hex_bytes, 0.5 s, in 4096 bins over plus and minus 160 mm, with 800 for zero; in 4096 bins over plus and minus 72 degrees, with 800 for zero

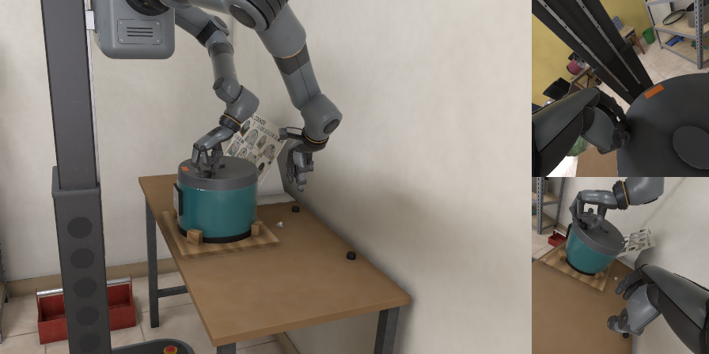R 100 415 1171, 0 100 0, -20 0 98, 42, tips 16 18 124, 26 76 125, 6 76 125, -13 40 66. L -146 448 1324, 2 100 -1, 86 -1 50, 18, tips 17 -31 123, 25 -68 124, 6 -64 124, -14 -42 57. Base. Camera 682, 1 33 94, 100 -5 0

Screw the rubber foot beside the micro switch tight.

8008008008008008009028008008008008008008008008008008008007F37FE7FE808802E36F6E800800800800800800800800800800800800800800800
